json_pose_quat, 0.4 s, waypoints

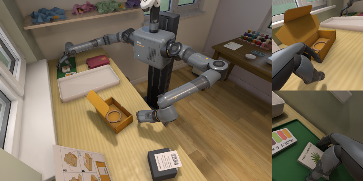R 481 -704 20, 0 -1 -100, 91 -41 0, 91, tips 17 -7 124, 29 101 125, 6 101 125, -17 100 121. L 504 259 80, -28 -33 -90, -64 76 -8, 15, tips 17 -24 124, 25 -69 125, 6 -44 75, -13 -40 67. Base. Camera 914 561 783, -55 -47 -69, -64 77 -2
{"right": {"position": [0.481, -0.704, 0.020], "rotation": [0.003, 0.839, 0.545, -0.003], "gripper": 0.091, "thumb": [0.017, -0.007, 0.124], "index": [0.029, 0.101, 0.125], "middle": [0.006, 0.101, 0.125], "ring": [-0.017, 0.100, 0.121]}, "left": {"position": [0.504, 0.259, 0.080], "rotation": [0.191, 0.328, -0.919, 0.109], "gripper": 0.015, "thumb": [0.017, -0.024, 0.124], "index": [0.025, -0.069, 0.125], "middle": [0.006, -0.044, 0.075], "ring": [-0.013, -0.040, 0.067]}, "base": [0.000, 0.000, 0.000]}

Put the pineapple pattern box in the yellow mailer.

{"right": {"position": [0.481, -0.704, 0.019], "rotation": [0.000, 0.839, 0.545, -0.004], "gripper": 0.081, "thumb": [0.017, -0.002, 0.124], "index": [0.029, 0.096, 0.125], "middle": [0.006, 0.095, 0.125], "ring": [-0.017, 0.094, 0.121]}, "left": {"thumb": [0.016, -0.024, 0.124]}}
